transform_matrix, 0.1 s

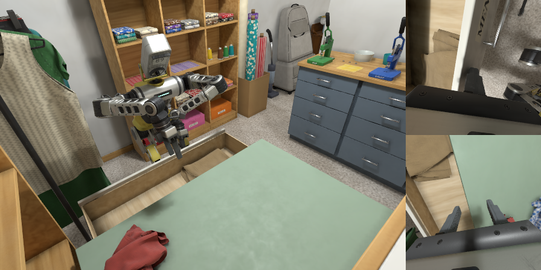R 603 -219 953, 31 9 -95, 95 1 31, 60. L 348 -44 725, 42 -13 -90, -91 -1 -42, 0. Base. Camera 1253 -518 1523, -68 46 -57, 60 80 -7
right matrix: -0.040 0.951 0.306 0.603 0.996 0.014 0.087 -0.219 0.078 0.308 -0.948 0.953; gripper: 0.060
left matrix: -0.046 -0.905 0.422 0.348 -0.991 -0.011 -0.132 -0.044 0.124 -0.425 -0.897 0.725; gripper: 0.000
base: 0.000 0.000 0.000

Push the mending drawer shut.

right matrix: -0.040 0.952 0.304 0.604 0.996 0.014 0.087 -0.219 0.079 0.307 -0.949 0.952
left matrix: -0.060 -0.855 0.516 0.386 -0.992 -0.009 -0.129 -0.043 0.115 -0.519 -0.847 0.723
